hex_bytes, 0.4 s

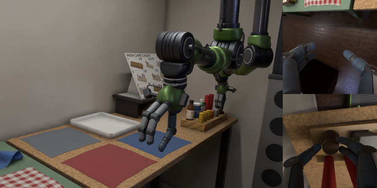R 518 340 1516, 1 100 -2, -61 -1 -79, 38, tips 0 -28 146, 12 27 147, -12 27 146. L 47 224 572, -32 86 -40, 54 52 67, 60, tips 0 39 145, 12 -38 146, -12 -38 146. Base. Camera 1226, 1 19 98, 100 -6 0

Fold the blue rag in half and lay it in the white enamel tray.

7FB8017B2800800800A6E80080080080080080080080080083D7F280280080080084B800800800800800800800800800800800800
